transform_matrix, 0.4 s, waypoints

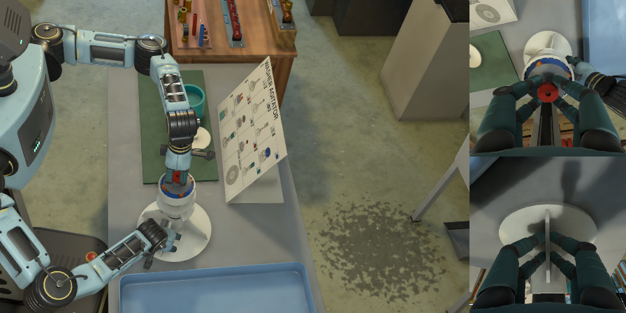R 461 -64 57, 10 46 -88, -98 21 0, 1, tips 19 -9 130, 19 8 131, -19 9 131, -19 -8 131. L 476 5 285, 0 0 -100, 3 -100 0, 14, tips 18 14 131, 19 -15 131, -19 -14 131, -19 15 131. Base. Camera 589 -855 1516, 2 62 -79, 99 12 12
right matrix: -0.188 -0.977 0.100 0.461 -0.861 0.213 0.462 -0.064 -0.472 0.000 -0.881 0.057; gripper: 0.001; thumb: 0.019 -0.009 0.130; index: 0.019 0.008 0.131; middle: -0.019 0.009 0.131; ring: -0.019 -0.008 0.131
left matrix: 1.000 0.025 -0.002 0.476 0.025 -1.000 -0.001 0.005 -0.002 0.000 -1.000 0.285; gripper: 0.014; thumb: 0.018 0.014 0.131; index: 0.019 -0.015 0.131; middle: -0.019 -0.014 0.131; ring: -0.019 0.015 0.131
base: 0.000 0.000 0.000

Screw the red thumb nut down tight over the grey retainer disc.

right matrix: -0.186 -0.977 0.100 0.461 -0.861 0.211 0.462 -0.064 -0.472 0.000 -0.881 0.057; gripper: 0.000; thumb: 0.019 0.000 0.127; index: 0.019 -0.008 0.123; middle: -0.019 -0.007 0.124; ring: -0.019 0.009 0.122
left matrix: 1.000 0.025 -0.006 0.476 0.025 -1.000 -0.001 0.005 -0.006 0.001 -1.000 0.285; gripper: 0.007; thumb: 0.018 0.010 0.130; index: 0.019 -0.010 0.130; middle: -0.019 -0.007 0.129; ring: -0.019 0.009 0.130
